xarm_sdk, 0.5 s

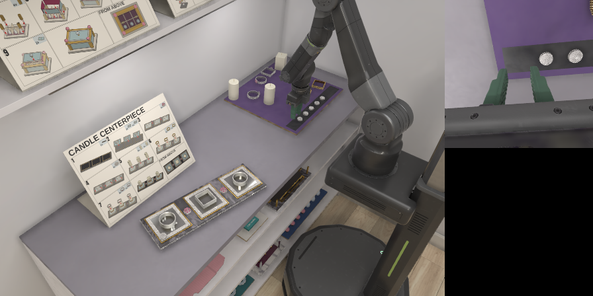R 447 -132 74, 0 0 -100, 0 -100 0, 31. Base. Camera -157 1075 1107, 47 -56 -68, -77 -64 -1
arm.set_servo_cartesian([446.7, -132.0, 74.0, -179.8, 0.1, -0.2])
arm.set_gripper_position(239)
base.move(0.0, 0.0, 0.0)

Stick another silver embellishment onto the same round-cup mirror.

arm.set_servo_cartesian([446.6, -182.0, 58.0, -180.1, 0.2, 0.3])
base.move(0.0, 0.1, 0.0)
